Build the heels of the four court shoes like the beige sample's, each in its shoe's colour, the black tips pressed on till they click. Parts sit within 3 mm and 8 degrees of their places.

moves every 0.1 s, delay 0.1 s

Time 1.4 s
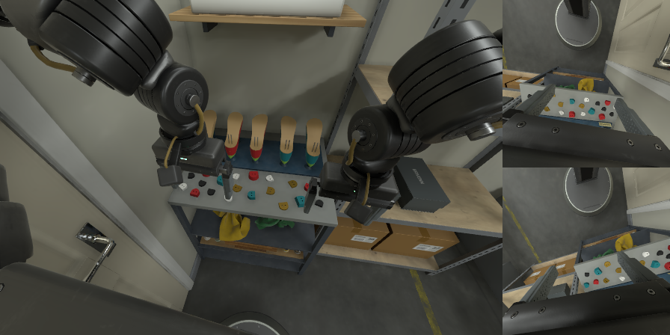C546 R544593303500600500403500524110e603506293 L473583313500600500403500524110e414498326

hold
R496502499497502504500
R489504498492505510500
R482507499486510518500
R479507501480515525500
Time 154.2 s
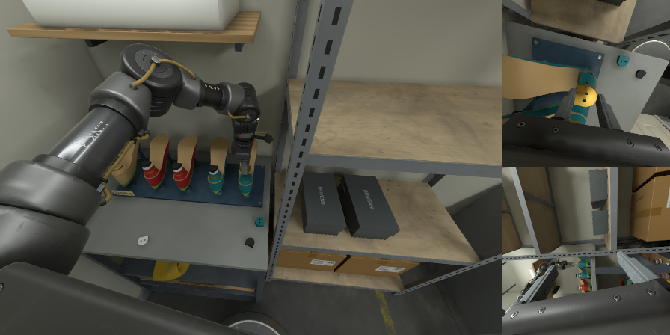C546 R553692228515490598514599508110e548622158 L494639379500600500487500401038e451540345

L500511500e497514502
L500516500
L500520500
L501521501
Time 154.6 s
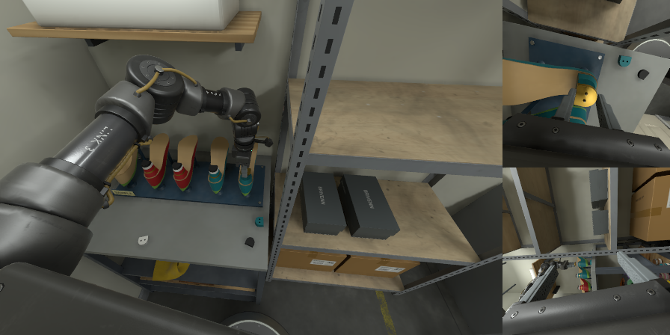C546 R553692228515490598514599508110e548622158 L495643379500600500487500401038e451544346

L501518500
L501511500
hold
hold
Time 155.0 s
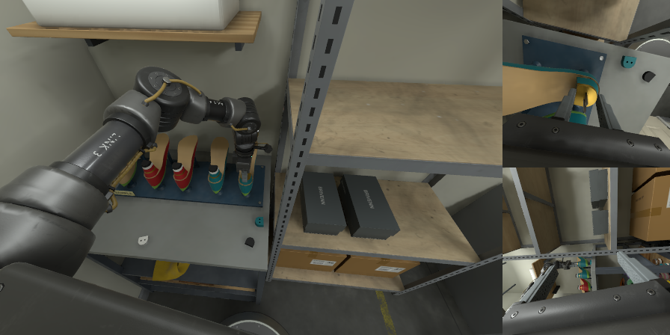C546 R553692228515490598514599508110e548622158 L495649379500600500487500401038e452549346

L500500500500500500513
hold
hold
hold
L500500500
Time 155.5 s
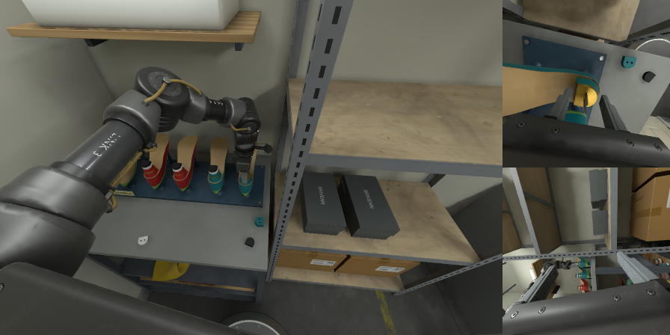C546 R553692228515490598514599508110e548622158 L495649379500600500487500401051e452549346

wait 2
L500485500
L500471500
L500464501
L500469497
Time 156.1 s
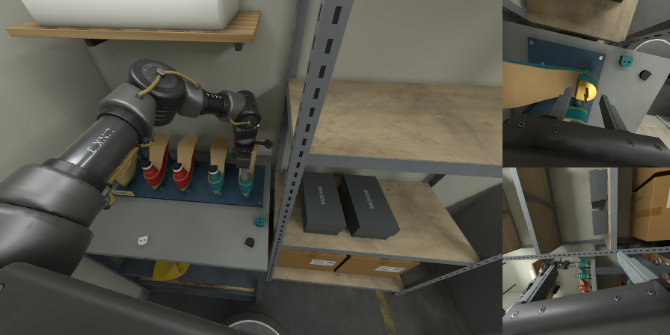C546 R553692228515490598514599508110e548622158 L494641379500600500487500401051e450543346

L499480486500495500500
L499493471500489500500
L501507458500476499500
L506516453499465499497
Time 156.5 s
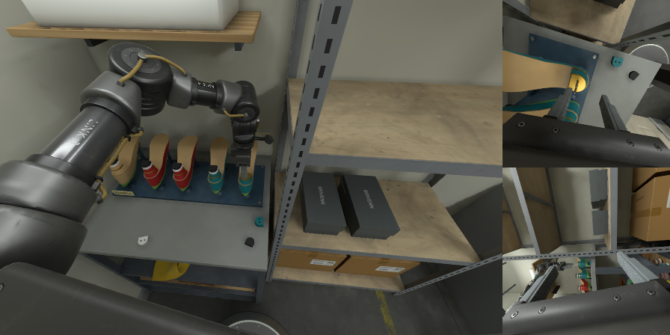C546 R553692228515490598514599508110e548622158 L494637370500600501503501400051e444540346

L511524459499457498500
L517529468499453498500
L519532477498453498500
L521533479498452498500
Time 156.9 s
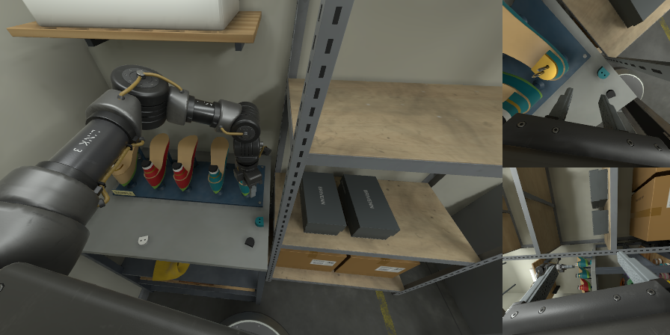C546 R553692228515490598514599508110e548622158 L500647356503600500560498420048e444552347

L519533481498453498500e512533498
L518534481498453498500
L515542484498455498500
L511548489498460499500
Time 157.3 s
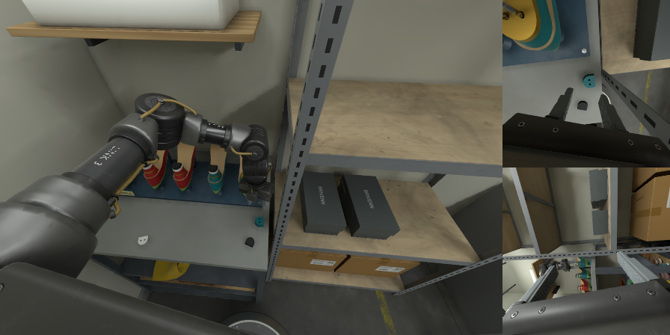C546 R553692228515490598514599508110e548622158 L507661349505600499596495471048e449566346

L506546495498472499500
L502535498499485500500
L499519500
hold
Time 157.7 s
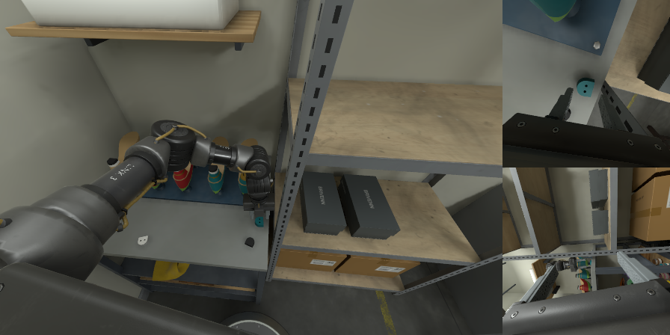C546 R553692227515490598514599508110e548622157 L508676347506600499600494498048e451578342

L500500500
hold
hold
L500510500
L500520500
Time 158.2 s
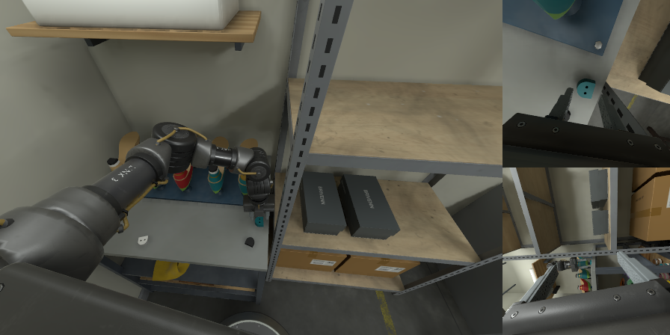C546 R553692228515490598514599508110e548622157 L508676347506600499600494497048e451579342

L500525500
L500520501501501499486
L499513500
hold
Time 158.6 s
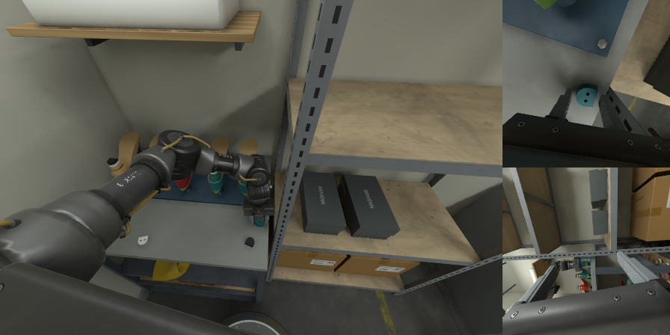C546 R553692228515490598514599508110e548622157 L508685347506600499600494497048e452584340

L500501500
hold
hold
L500501500500500500497
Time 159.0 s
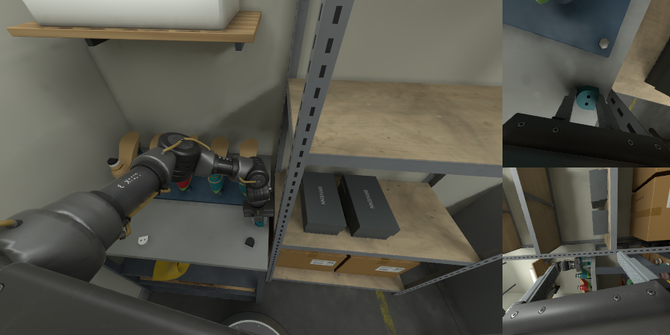C546 R553692228515490598514599508110e548622158 L508685347506600500600494497036e452584340

hold
hold
L500484500
L500467500500499500500
L498447503500495500500
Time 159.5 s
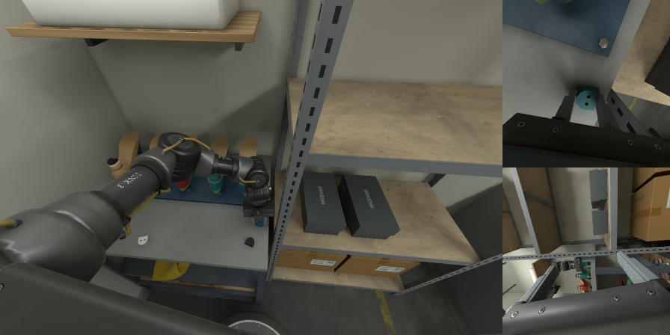C546 R553692228515490598514599508110e548622157 L508682347506600500600494497036e451581342

L495439505499488501500e487462511
L489442511499473501500e486463510
L484451517500459502500e487462508
L480459520500451502500e486461506
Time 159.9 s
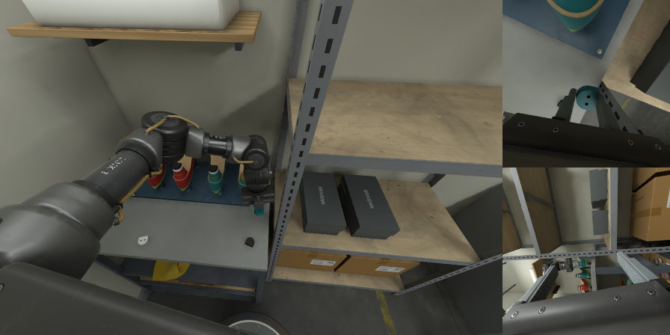C546 R553692228515490598514599508110e548622158 L507662349506600501599494514036e447570345

L480462521500450501500e487457504
Re500501502 L480463521500449500500e488462503
L481464525501449500500e489463501
L484471536501451500500e498469499
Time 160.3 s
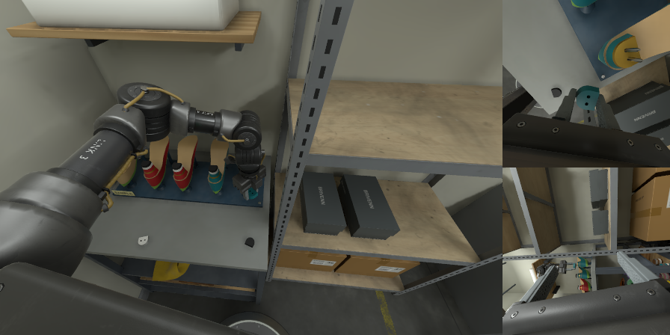C546 R553692228515490598514599508110e548623158 L498645359503600504562495579036e440551347

L489478548501456500500e506477499
Re500499498 L496489547501468500500e514491499
L500497539500481500500e517498499
L501503522500492500500e510504500
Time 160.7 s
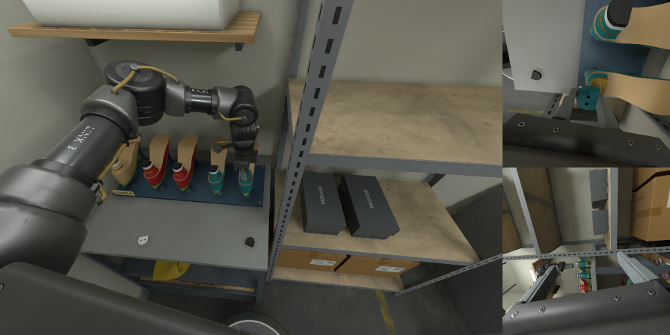C546 R553692228515490598514599508110e548622158 L494637375500600506513494599036e444546346

Le504502500
hold
hold
hold
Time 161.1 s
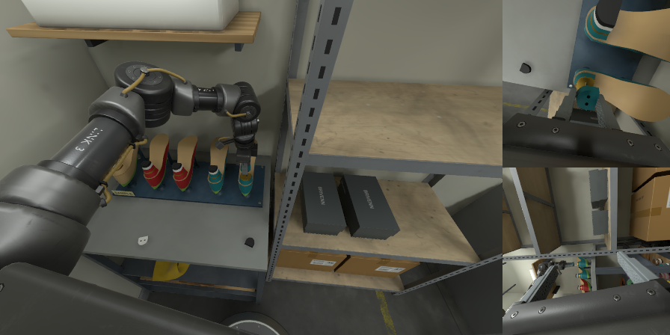C546 R553692228515490598514599508110e548622158 L495638379500600506509494599036e446546347

L500502499500502500500
L500503499500503500500
L499503499
L499503500
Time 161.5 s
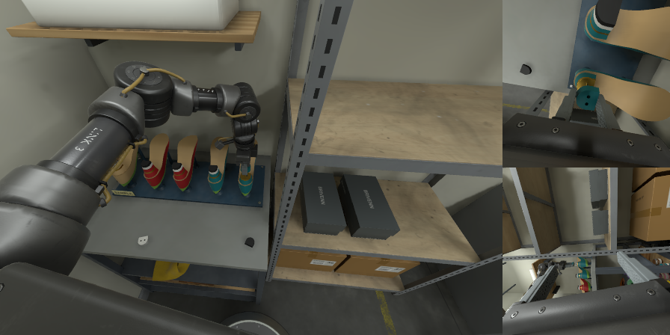C546 R553692228515490598514599508110e548622158 L494638379500600506511494599036e445547346

L500508500
L500514500
L500521500
L500523500
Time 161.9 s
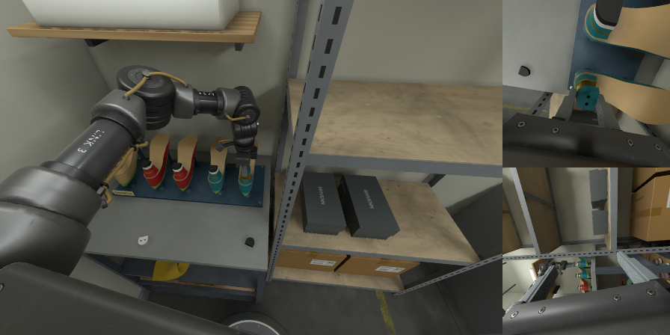C546 R553692228515490598514599508110e548622158 L494641379500600506512494599036e446549347

L500516499
L501506500
hold
hold
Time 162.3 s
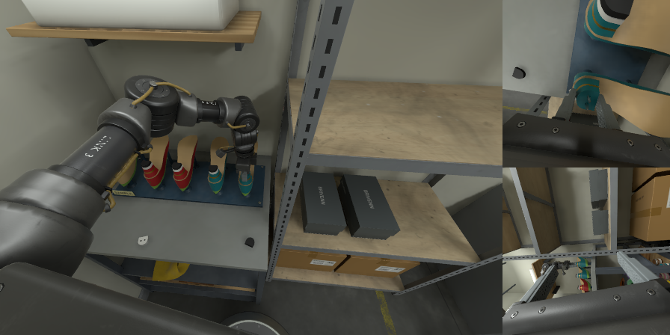C546 R553692228515490598514599508110e548622158 L494648379500600506512494599036e447553347

hold
L500500500500500500513
hold
hold
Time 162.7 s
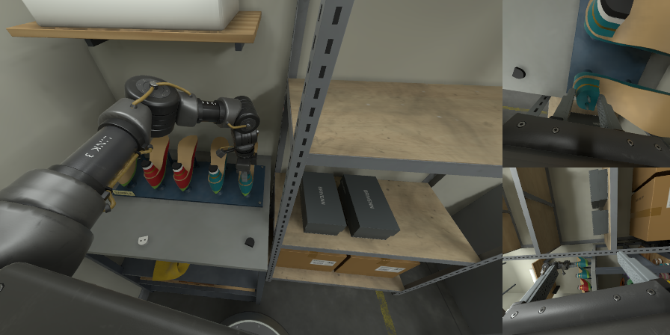C546 R553692228515490598514599508110e548622158 L494648379500600506512494599049e446553347

hold
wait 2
L500485500
L498471498500501500500
L486465492500504500500
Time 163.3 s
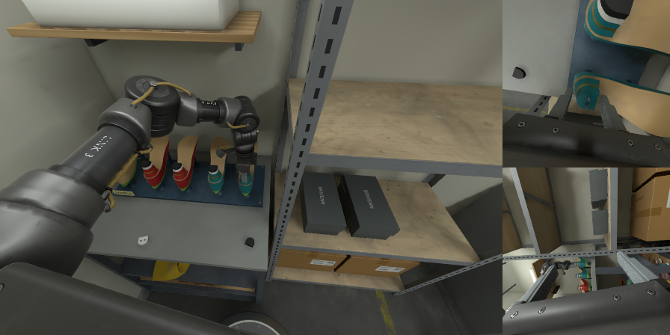C546 R553692227515490598514599508110e548622158 L494644379500600506512494599049e445549346

L470473484500509500500e461474499
L454489478500514501500
L445506474499517501500
L442518472498519501500
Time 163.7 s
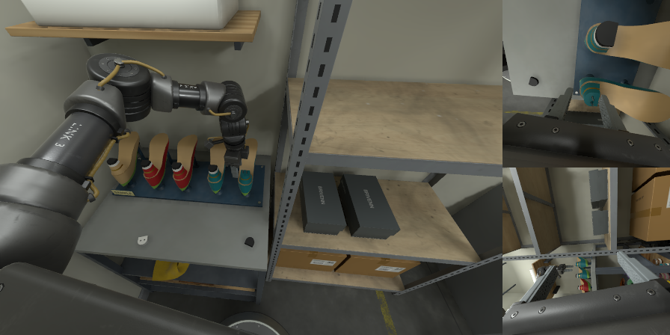C546 R553691228515490598514599508110e548622157 L481636373500600507526493596049e427542346

L444523472498520501500
L444525471499521501500
L445524471499520501500
L444525471499520501500e451510482
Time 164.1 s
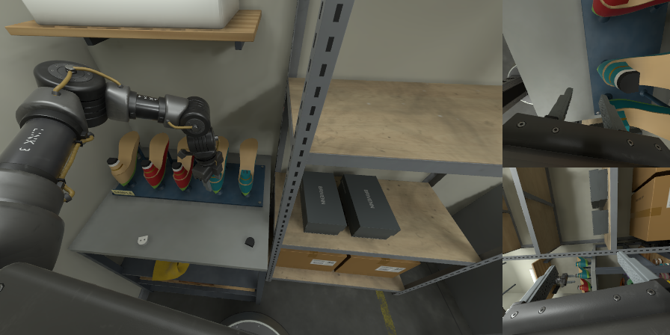C546 R553691227515490598514599508110e548622157 L459644362501600505551495586049e405547341

L444525472498520501500
L445524472498520501500
Re501500500 L445524472499520501500e450521470
L445524471499520501500
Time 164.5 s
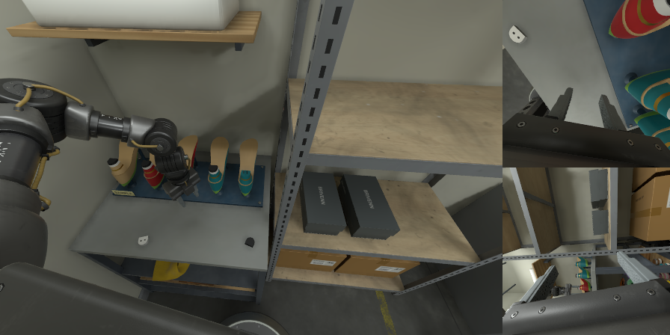C546 R553692228515490598514599508110e548622158 L437655351501600503573497569049e385553332

L445524472499520501500
L445524472499521501500e456517460
L445524472499521500500
L445524472499520500500
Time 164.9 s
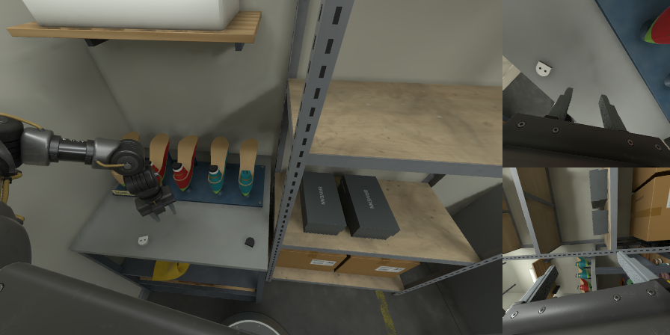C546 R553692228515490598514599508110e548622158 L418663341500600502587499549049e372558321

L447524474499519500500e469510459
L460523479499515501500e479511470
L475520487500510501500e490509484
L489513495
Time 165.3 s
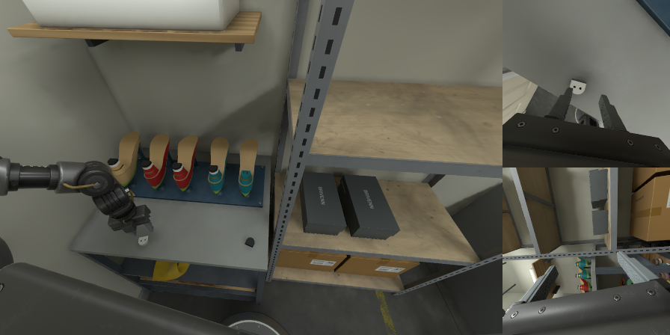C546 R553692228515490598514599508110e549622158 L397674331500600500597500524049e359563305

hold
hold
hold
hold
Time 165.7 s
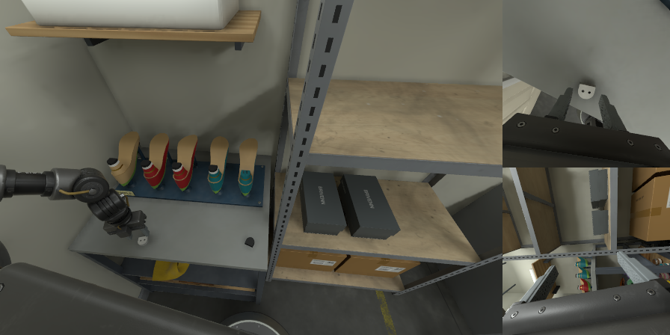C546 R553692228515490598514599508110e548622157 L394676330500600500598500522049e358563304

hold
L501510500
L502520500499501500500
L501524500
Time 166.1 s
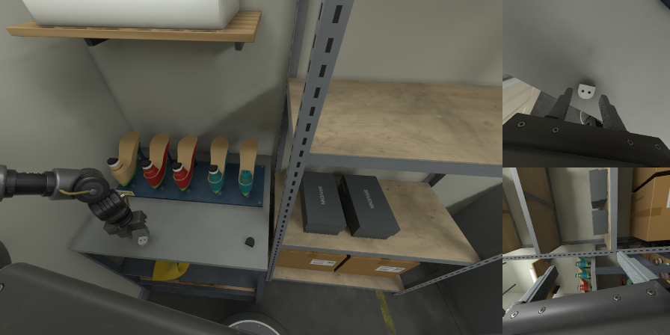C546 R553692228515490598514599508110e548622157 L395678330500600500598500522049e359565306

L500520501500500499484
L500513500
hold
hold
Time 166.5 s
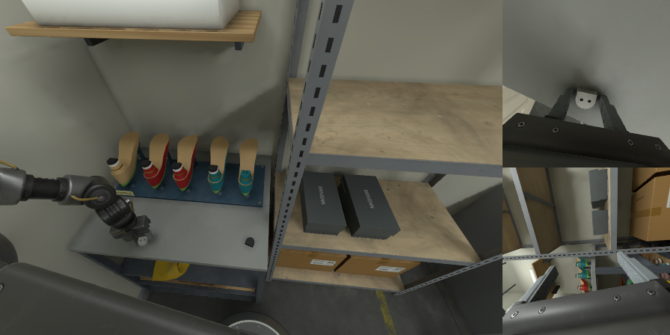C546 R553692228515490598514599508110e548622157 L395685330501600500598499522040e361568307

L500500500
hold
L500500500500500500496
L500500500
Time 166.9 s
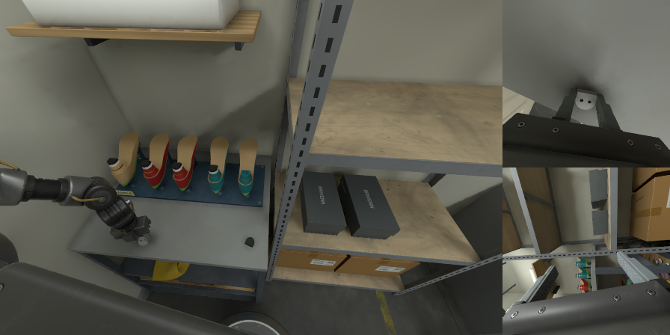C546 R553692228515490598514599508110e548622157 L395685330501600500598499521036e361568307

hold
hold
L503486501
L510472504500501500500
L526465510500502500500
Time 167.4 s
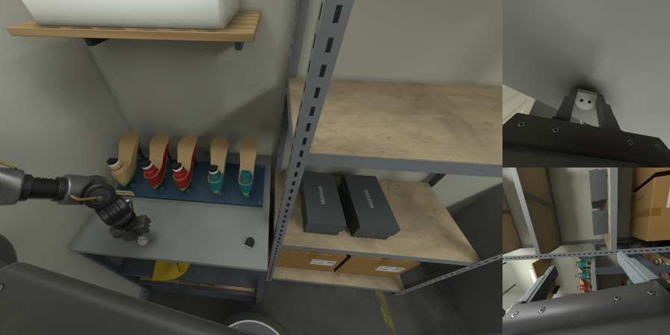C546 R553692228515490598514599508110e548622157 L396681330501600500598499521036e360566306

L543467515500504501500e518489526
L554471520500505501500
L558474522499505500500
L558476521499505500500
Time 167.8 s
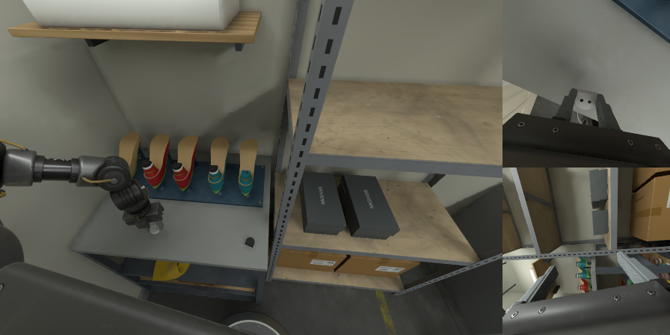C546 R553692228515490598514599508110e548622158 L415669337500600500599500515036e369563318

L558475520500505500500
L558475521500505500500e547489538
L559475521500505500500e550487536
L560475522500505500500e550486532
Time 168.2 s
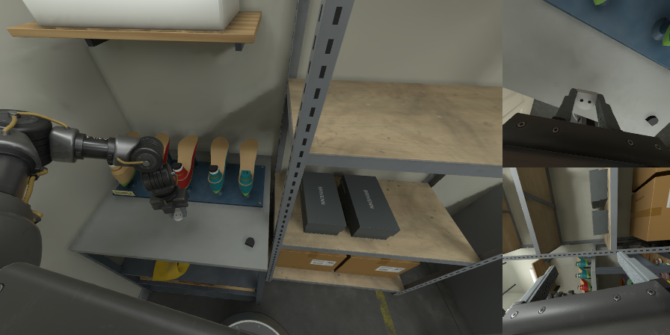C546 R553692228515490598514599508110e548622158 L438659345500600500600500508036e388559333

L559476521500505500500e552487528
L557476521500505500500
L558475521500505500500
L557475520500505500500
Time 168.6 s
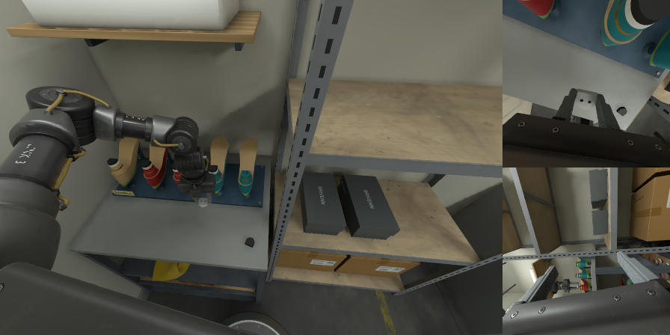C546 R553692228515490598514599508110e548622158 L462649353500600500600500501036e408554343

L558476521500505500500
L558476523500505500500e559477510
L555478526500505500500e559474506
L547483537501505499500e557482502
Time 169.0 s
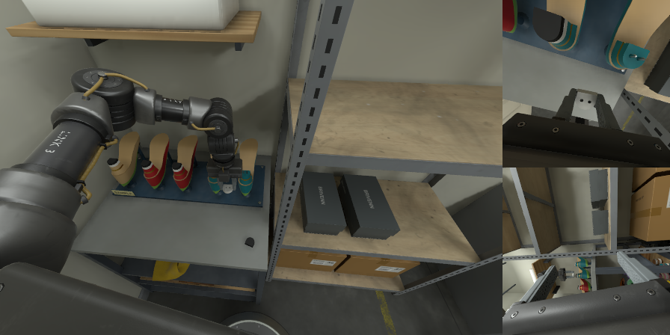C546 R553692228515490598514599508110e548622157 L484640362500600499600500495036e431546347

L536491545501504499500
L521498546501503500500
L509502536501503500500
L502503521
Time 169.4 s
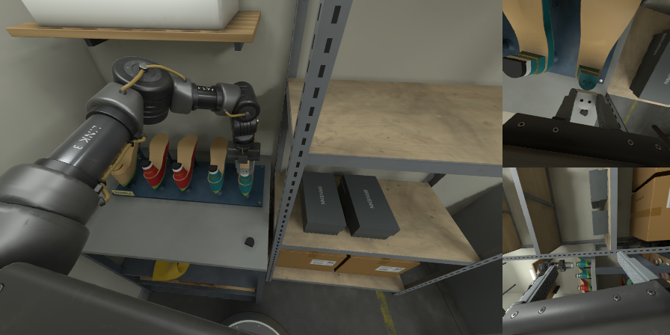C546 R553692227515490598514599508110e548622157 L495638378500600500599500490036e448545346

hold
L499500501
hold
hold
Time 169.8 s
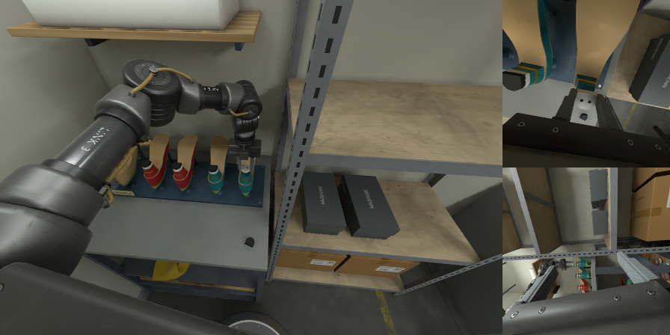C546 R553692228515490598514599508110e548622158 L495638381500600500599500489036e449545346

L499501500
L499502500
L499503500
L499503500
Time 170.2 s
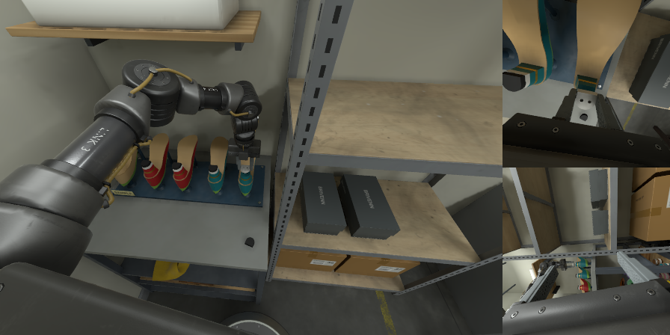C546 R553692228515490598514599508110e548622157 L494639381500600500599500489036e449546346

L500506500
L500509500
L500513500
L500512501
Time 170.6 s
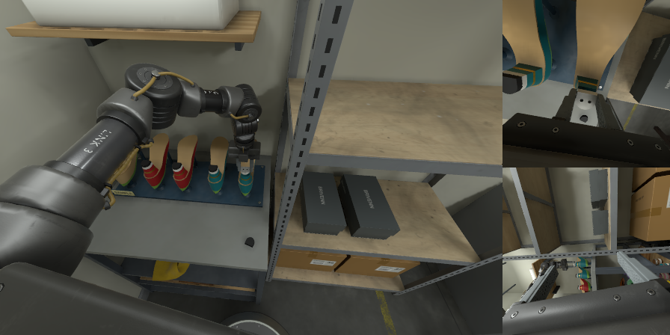C546 R553692228515490598514599508110e548622157 L494642381500600500599500489036e449548346

L500508500
hold
hold
L500501500
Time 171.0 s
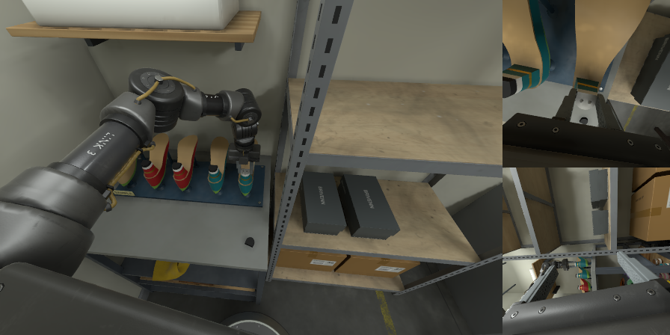C546 R553692228515490598514599508110e548622158 L494644381500600500599500489036e450550346

hold
L500501500499500500513
hold
hold
hold
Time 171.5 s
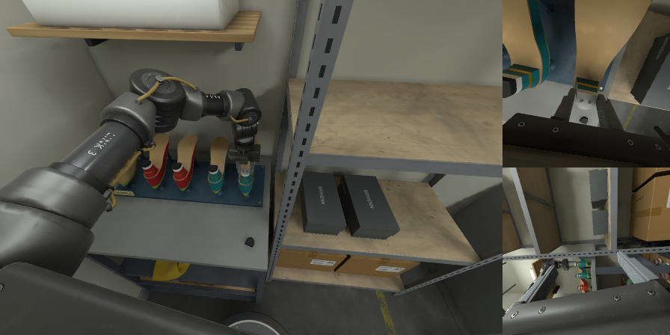C546 R553692228515490598514599508110e548622157 L494644381500600499599500489049e450550346

hold
hold
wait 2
L499497486
L498497470500498500500
